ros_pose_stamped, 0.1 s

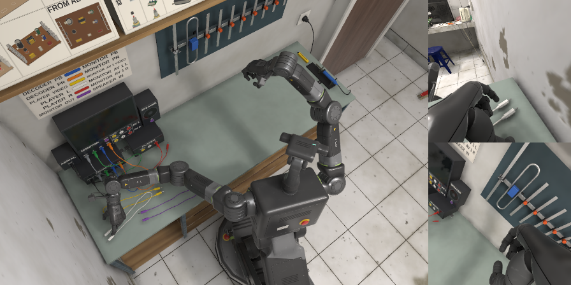R 503 54 527, 0 0 -100, 87 50 0, 8, tips 18 31 106, 18 64 108, 7 43 74, -10 40 66, -22 39 60. L 195 785 45, -16 48 -86, 95 32 0, 47, tips 15 -4 123, 15 -89 124, 6 -43 74, -10 -40 66, -22 -39 59. Base. Camera -225 488 1604, 41 -17 -89, -27 -96 6
right_pose: {position: {x: 0.5026, y: 0.0545, z: 0.5275}, orientation: {x: -0.501, y: -0.865, z: 0.000, w: 0.000}}
right_gripper: {position: 0.0080}
right_thumb: {thumb_x: 0.0175, thumb_y: 0.0306, thumb_z: 0.1062}
right_index: {index_x: 0.0180, index_y: 0.0638, index_z: 0.1080}
right_middle: {middle_x: 0.0066, middle_y: 0.0433, middle_z: 0.0743}
right_ring: {ring_x: -0.0099, ring_y: 0.0401, ring_z: 0.0664}
right_little: {little_x: -0.0216, little_y: 0.0390, little_z: 0.0599}
left_pose: {position: {x: 0.1949, y: 0.7845, z: 0.0452}, orientation: {x: -0.563, y: -0.785, z: -0.152, w: 0.212}}
left_gripper: {position: 0.0473}
left_thumb: {thumb_x: 0.0148, thumb_y: -0.0040, thumb_z: 0.1233}
left_index: {index_x: 0.0147, index_y: -0.0894, index_z: 0.1239}
left_middle: {middle_x: 0.0063, middle_y: -0.0432, middle_z: 0.0743}
left_ring: {ring_x: -0.0098, ring_y: -0.0403, ring_z: 0.0657}
left_little: {little_x: -0.0216, little_y: -0.0386, little_z: 0.0593}
base: {forward: 0.0000, left: 0.0000, turn_left: 0.000}

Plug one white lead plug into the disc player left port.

right_pose: {position: {x: 0.5021, y: 0.0556, z: 0.5271}, orientation: {x: -0.501, y: -0.866, z: 0.000, w: 0.000}}
right_gripper: {position: 0.0084}
right_thumb: {thumb_x: 0.0176, thumb_y: 0.0309, thumb_z: 0.1059}
right_index: {index_x: 0.0181, index_y: 0.0639, index_z: 0.1081}
right_middle: {middle_x: 0.0066, middle_y: 0.0433, middle_z: 0.0745}
right_ring: {ring_x: -0.0099, ring_y: 0.0402, ring_z: 0.0665}
right_little: {little_x: -0.0213, little_y: 0.0391, little_z: 0.0595}
left_pose: {position: {x: 0.1948, y: 0.7848, z: 0.0449}, orientation: {x: -0.563, y: -0.785, z: -0.152, w: 0.211}}
left_gripper: {position: 0.0474}
left_thumb: {thumb_x: 0.0152, thumb_y: -0.0039, thumb_z: 0.1234}
left_middle: {middle_x: 0.0063, middle_y: -0.0432, middle_z: 0.0744}
left_ring: {ring_x: -0.0098, ring_y: -0.0396, ring_z: 0.0663}
left_little: {little_x: -0.0213, little_y: -0.0388, little_z: 0.0589}
base: {forward: 0.0005, left: -0.0015, turn_left: 0.000}
